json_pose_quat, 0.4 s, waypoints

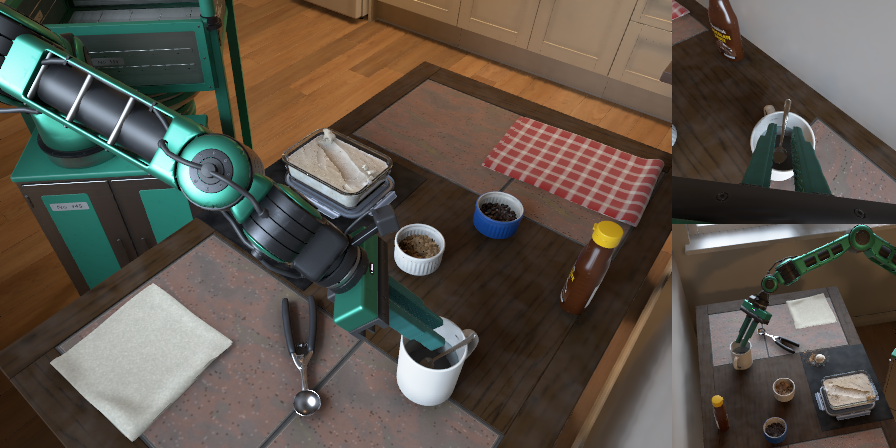R 882 577 890, 10 69 -72, 99 -14 0, 20. Camera 1277 411 1506, -70 6 -71, 9 100 0
{"arm": {"position": [0.882, 0.577, 0.890], "rotation": [0.246, -0.701, -0.608, -0.282], "gripper": 0.020}}

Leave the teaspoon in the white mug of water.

{"arm": {"position": [0.877, 0.546, 0.955], "rotation": [0.246, -0.700, -0.608, -0.281], "gripper": 0.060}}
